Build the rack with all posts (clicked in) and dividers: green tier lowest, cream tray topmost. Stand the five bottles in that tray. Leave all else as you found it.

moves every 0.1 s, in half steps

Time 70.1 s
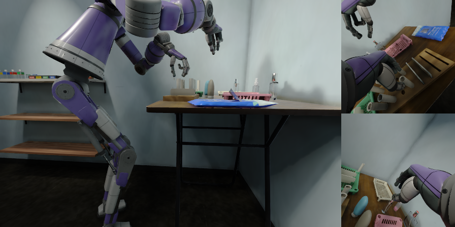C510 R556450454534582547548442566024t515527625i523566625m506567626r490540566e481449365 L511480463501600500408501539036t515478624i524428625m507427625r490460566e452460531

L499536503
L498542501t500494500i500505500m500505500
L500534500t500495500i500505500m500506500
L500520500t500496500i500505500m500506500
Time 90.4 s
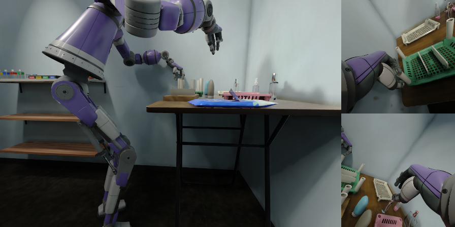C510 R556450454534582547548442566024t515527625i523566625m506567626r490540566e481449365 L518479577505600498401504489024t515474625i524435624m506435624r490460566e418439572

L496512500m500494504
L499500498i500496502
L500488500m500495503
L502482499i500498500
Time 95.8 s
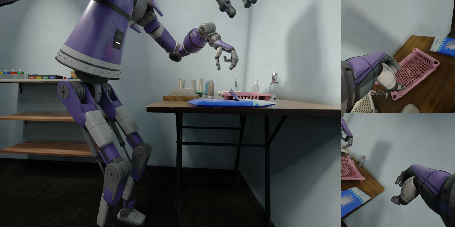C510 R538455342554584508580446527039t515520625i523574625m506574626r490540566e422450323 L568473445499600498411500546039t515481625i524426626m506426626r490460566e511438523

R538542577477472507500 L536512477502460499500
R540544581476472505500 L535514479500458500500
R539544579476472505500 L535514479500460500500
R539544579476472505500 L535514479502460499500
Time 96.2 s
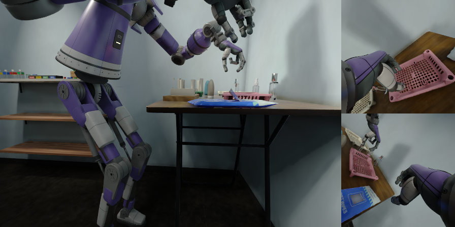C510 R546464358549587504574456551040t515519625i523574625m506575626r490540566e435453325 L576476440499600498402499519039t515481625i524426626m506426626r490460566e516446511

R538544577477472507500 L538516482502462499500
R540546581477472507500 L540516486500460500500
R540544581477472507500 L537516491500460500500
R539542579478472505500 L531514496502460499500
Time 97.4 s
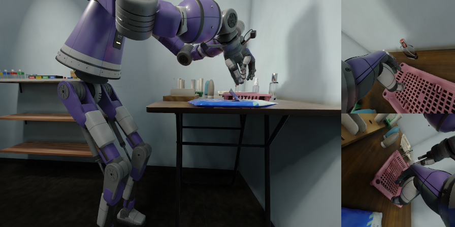C510 R568492404539591486535500594040t515519625i523574625m506575626r490540566e479454351 L595485443500600499422499438039t515481625i524426626m506426626r490460566e524450483

R506526510498496501500 L521514530502460499500
R501516502 L523514534502460499500
R500506500 L521514539502462499500
R498504501 L519516542500462500500
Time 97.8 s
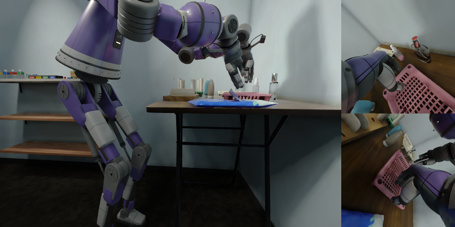C510 R569495404539591486534500594040t515519625i523574625m506575626r490540566e479454353 L599488451500600500442500418039t515481625i524426626m506426626r490460566e526449478

L520514544500460500500
L518516542502462499500
L513522531502472499500
L508528520500482500500
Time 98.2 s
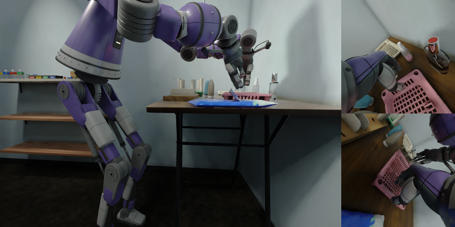C510 R568495405540591486534500594040t515519625i523574625m506575626r490540566e479454353 L602492459500600500463500407039t515481625i524426626m506426626r490460566e528446474

L504522509500490500500
L502512504
L500506500
L500504500
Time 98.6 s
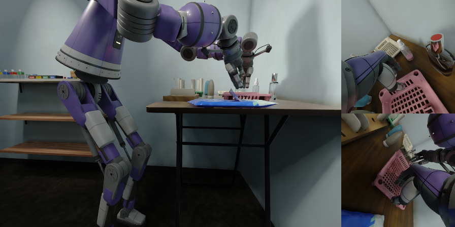C510 R568495405539591486534500594040t515519625i523574625m506575626r490540566e479454353 L603495459500600500466500406039t515481625i524426626m506426626r490460566e528446473

hold
hold
hold
R500524500 L499524498
R499546498499500498500 L497548499
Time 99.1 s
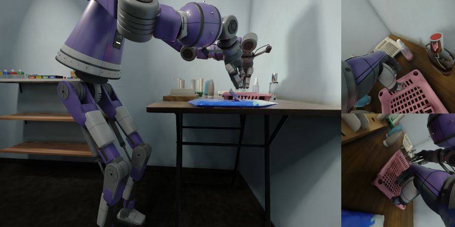C510 R568496404540591486534500594040t515519625i523574625m506575626r490540566e479455353 L603496459500600500466500406039t515481625i524426626m506426626r490460566e528446472

R500552500 L497552499
R502538499 L500538500
R500524500 L500522500
hold
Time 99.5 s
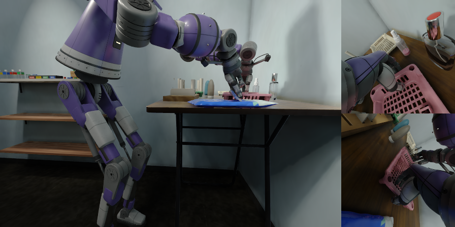C510 R568505404540590486534500594040t515519625i523574625m506575626r490540566e478457355 L602505459500600500466500406039t515481625i524426626m506426626r490460566e527448470

hold
hold
R500502500t500507500i500495500m500494500 L500504500t500493500i500506500m500506500
R500506500 L500508500
R500506500t500507500i500495500m500494500 L500508500i500506500m500506500
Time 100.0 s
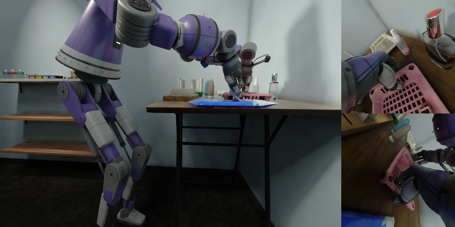C510 R568506404540590485534500594031t515524625i523570626m506570626r490540566e477457355 L602505459500600500466500406030t515476625i524430626m506430626r490460566e527448470

R500504500t500506500i500495500m500494500 L500504500t500495500i500506500m500506500
Rt500505500i500495500m500494500 Lt500496500i500506500m500506500
Rt500505500i500495500m500494500 Lt500495500i500506500m500506500
Rt500500499i500500499m500494499 Lt500500499i500506500m500506500
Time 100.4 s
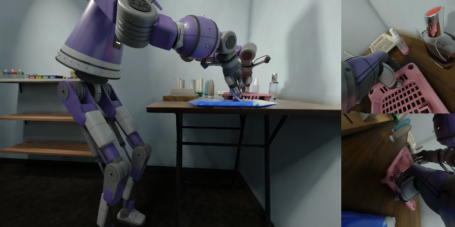C510 R568506404540590486534500594021t515529625i524567626m506563626r490540566e477457356 L602506459500600500466500406019t515471625i524437626m506437626r490460566e527448469

Ri500500499m500494499 Lt500501500i500504500m500506500
Rt501506498i500496499m500497498 Li500501499m500506499
Rt501513497i500494499m500496497r500500498 Lm500506499
Rt501518496i499492499m500494497r500500497 Lm500506500
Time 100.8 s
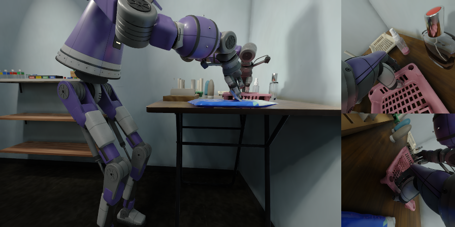C510 R568506404540590486534500594020t515528624i524565625m506561625r490540566e477457356 L602506459500600500466500406017t515474625i524439625m506444626r490460566e527448470

Rt501517496i499492498m500492497 Lt500493499i499504500m500502499
Rr500500497 Lt501487497i499507499m499504497r500500497
Rr500500497 Lt501483495i499508498m499506496
R500502500498500501500 Lm499507496r500500497
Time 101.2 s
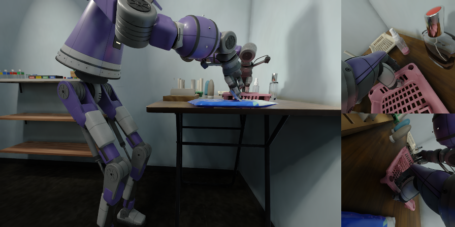C510 R568506404540590486534499594018t516529625i524565625m506561625r490540562e477457355 L602506459500600500466500406013t515471624i524440626m506444625r490460564e526448470

Rr500500497 Lt501485496i498509498m500508497r500500497
Li498509497
Lr500500497
R500490500t500516495r500501498 L500488500
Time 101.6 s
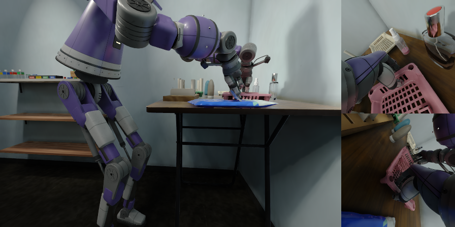C510 R568506404541590486534499594018t516529625i524565625m506561625r490540559e477457356 L602506459500600499466499406013t515471624i524441625m507445625r490459560e527448470

R499470498 L499468498m499506497r500499497
R494448496498506501500 L505450487502508499500e509488511
R481436491498518501500m500493497r500501498 L514438466502520499500e514480503
R471432488498530501500 L522432448502528499500r500499498e518476490
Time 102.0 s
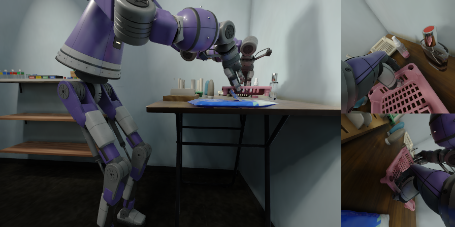C510 R567497404540590484539499592018t516530624i524565625m506561625r490542557e476456353 L604497456500600500460500408013t515471624i524441625m506445625r490459558e528446471

R468432485498534501500 L522430437502532499500
R469432487498534501500 L521430435503534501500
R472434490499532503500 L521432435502534499500
R473434492499532503500 L519434436502532499500
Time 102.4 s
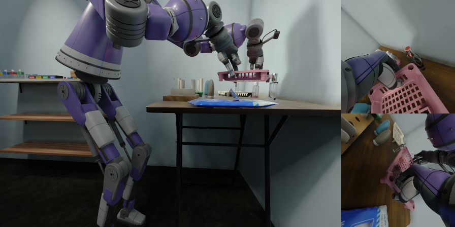C510 R560483400535590475559499581018t516529624i524565625m507561625r490542556e473458350 L608483443500600500440500420013t515471624i524441625m506445625r490458556e531440467

R474432494498532501500 L517432432500532500500
R478438494498530501500 L513438438500530500500
R483448496498526501500 L511446448501526497500
R488466498499518503500t498516496r500501500 L507464465501518497500
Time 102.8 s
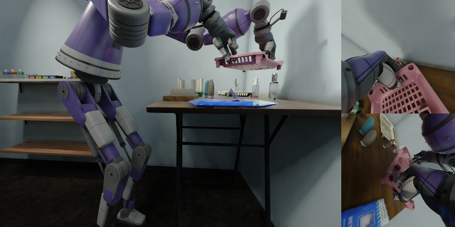C510 R555470399529590469575499566018t516530624i524565625m507561625r490542556e475458352 L611470430499600500425500434013t515471624i524441625m506445625r490458556e534434461

R496484500 L502484484
R499496498497502503500
hold
hold
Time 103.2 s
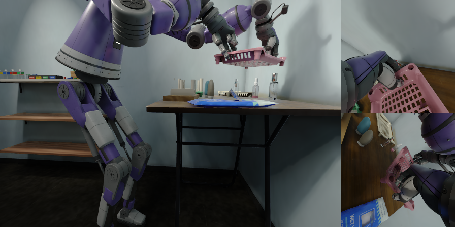C510 R554468399527590467577499563019t515529625i524565625m507561625r490543556e476457353 L611468428500600500422500437012t515471624i524441625m506445625r490458556e534433460

B500500503
B499501511
B498502523
Rm499494498 L501500502 B497504535
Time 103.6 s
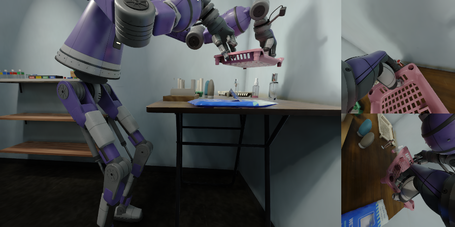C510 R555468403528590468575500566019t515529625i524565625m507561625r490543556e478457354 L611468434500600500425500434012t515471624i524441625m506445625r490458556e533433464

B496504546
B495505556
B495506566
B494507574
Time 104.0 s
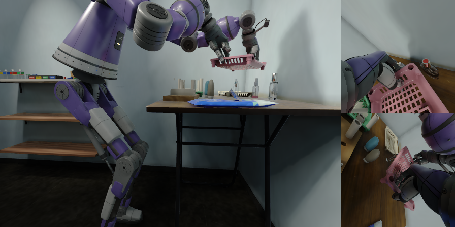C510 R557468425533590473564500577019t515529625i524565625m506561625r490543556e489457365 L608468464500600500436500423013t515471624i524441625m506445625r490458556e526433482

B494507577
B493507580
B493507583
B493507581
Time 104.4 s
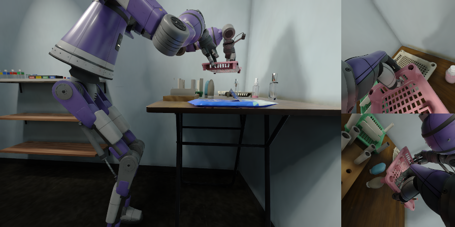C510 R554468457538590481545500589019t515529625i524565625m506561625r490543556e501457383 L595468507500600500455500411012t515471624i524441625m506445625r490458556e511433505

B494507579
R500500500 B494506573
B494505566
B495505559
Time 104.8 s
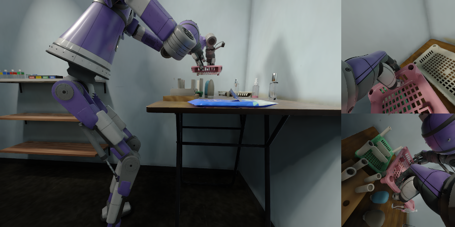C510 R545468486541590490525500597019t515529625i524565625m506561625r490543556e509457402 L573468544500600500475500403012t515471624i524441625m506445625r490458556e492433524

B496505550
B497504538
B498502527
Rt499516495i499491498m500495499 B499501515
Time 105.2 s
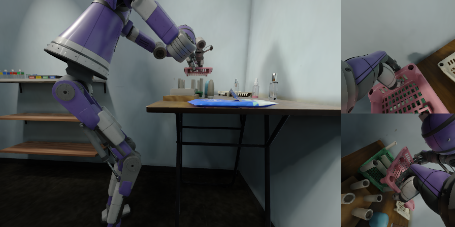C510 R537468501542590495513500599019t515529625i524565625m506561625r490543556e511457414 L558468562500600500487500401012t515471624i524441625m506445625r490458556e480433532

hold
hold
hold
hold
